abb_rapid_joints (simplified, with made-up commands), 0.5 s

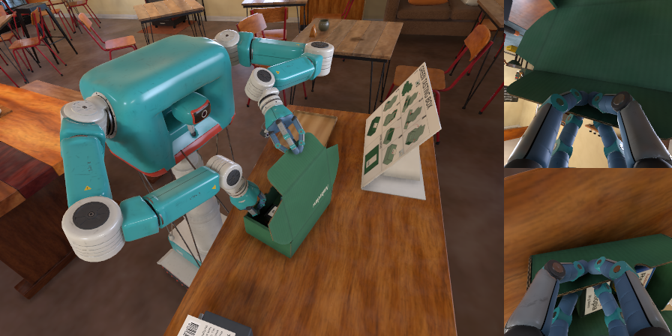R joints 72 47 -78 116 73 -59 39, 399 -68 59, 10 37 -92, 68 65 34, 2, tips 0 -7 122, 7 0 122, 0 8 123, -8 0 123. L joints 79 40 -66 127 29 -80 46, 481 16 253, 78 -39 -49, -13 66 -74, 2, tips 0 8 122, 8 0 123, 0 -8 124, -7 0 123. Torso joints 405. Base. Camera 768 -484 719, -49 56 -67, 79 60 -8
T_ROB_R: MoveAbsJ [72.0,47.0,-78.1,115.9,73.2,-59.2,39.0], v10, fine, tool0;
T_ROB_R: g_MoveTo 2.1;
T_ROB_R: Set_thumb [0.0,-7.3,122.2];
T_ROB_R: Set_index [7.5,0.0,122.4];
T_ROB_R: Set_middle [0.0,8.2,122.7];
T_ROB_R: Set_ring [-7.6,0.0,123.0];
T_ROB_L: MoveAbsJ [78.7,40.4,-65.6,127.2,28.8,-79.9,45.6], v10, fine, tool0;
T_ROB_L: g_MoveTo 2.1;
T_ROB_L: Set_thumb [0.0,8.0,122.2];
T_ROB_L: Set_index [7.7,0.0,123.4];
T_ROB_L: Set_middle [0.0,-7.6,123.7];
T_ROB_L: Set_ring [-6.9,0.0,122.6];
Set_torso [404.6];
Set_base [0.0,0.0,0.0];

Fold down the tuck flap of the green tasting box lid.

T_ROB_R: MoveAbsJ [71.8,47.0,-78.3,115.8,72.9,-59.1,39.0], v10, fine, tool0;
T_ROB_R: g_MoveTo 0.0;
T_ROB_R: Set_thumb [0.0,7.6,112.8];
T_ROB_R: Set_index [-14.0,0.0,107.0];
T_ROB_R: Set_middle [0.0,-15.6,106.3];
T_ROB_R: Set_ring [16.0,0.0,106.0];
T_ROB_L: MoveAbsJ [72.5,37.6,-78.7,128.3,-6.5,-81.8,49.5], v150, fine, tool0;
T_ROB_L: g_MoveTo 0.0;
T_ROB_L: Set_thumb [0.0,-6.5,112.7];
T_ROB_L: Set_index [-16.4,-1.0,106.3];
T_ROB_L: Set_middle [0.0,18.4,105.1];
T_ROB_L: Set_ring [15.2,-1.0,106.5];
Set_torso [407.2];
